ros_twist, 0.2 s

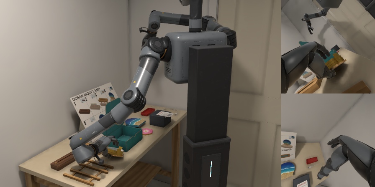R 532 100 492, 0 0 -100, 100 0 0, 96, tips 17 -13 122, 29 106 123, 6 107 125, -13 40 67. L 70 448 57, 48 -50 -72, -46 55 -70, 53, tips 17 -10 123, 27 -79 124, 6 -80 125, -13 -40 65. Base. Camera -1236 676 762, 92 -27 -29, -29 -96 -2

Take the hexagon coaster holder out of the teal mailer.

right_twist: {linear: {x: 0.000, y: 0.000, z: 0.000}, angular: {x: 0.00, y: 0.00, z: 0.00}}
right_gripper: {position: 0.096}
right_thumb: {thumb_x: 0.000, thumb_y: 0.000, thumb_z: 0.000}
right_index: {index_x: 0.000, index_y: 0.000, index_z: 0.000}
right_middle: {middle_x: 0.000, middle_y: 0.000, middle_z: 0.000}
right_ring: {ring_x: 0.000, ring_y: 0.000, ring_z: 0.000}
left_twist: {linear: {x: 0.002, y: 0.004, z: -0.020}, angular: {x: 0.04, y: 0.09, z: -0.03}}
left_gripper: {position: 0.061}
left_thumb: {thumb_x: 0.000, thumb_y: 0.016, thumb_z: 0.004}
left_index: {index_x: -0.004, index_y: -0.014, index_z: 0.000}
left_middle: {middle_x: 0.000, middle_y: -0.016, middle_z: 0.000}
left_ring: {ring_x: 0.000, ring_y: 0.000, ring_z: 0.000}
cmd_vel: {linear: {x: 0.000, y: 0.000}, angular: {z: 0.00}}
